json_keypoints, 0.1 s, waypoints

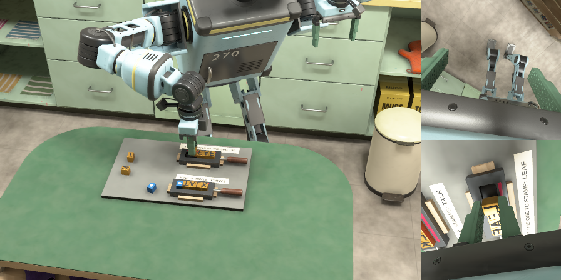R 516 -283 58, -1 2 -100, -90 43 2, 21. L 384 198 246, 0 0 -100, 0 -100 0, 110. Camera 1794 -603 1181, -74 22 -64, 29 96 -2
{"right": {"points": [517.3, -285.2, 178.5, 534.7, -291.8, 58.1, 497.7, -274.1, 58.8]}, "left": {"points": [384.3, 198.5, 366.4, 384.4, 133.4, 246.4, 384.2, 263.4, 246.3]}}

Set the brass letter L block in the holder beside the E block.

{"right": {"points": [517.0, -285.1, 174.5, 525.3, -287.2, 54.3, 507.2, -278.5, 54.6]}, "left": {"points": [384.2, 199.0, 366.3, 384.3, 133.9, 246.3, 384.1, 263.9, 246.2]}}
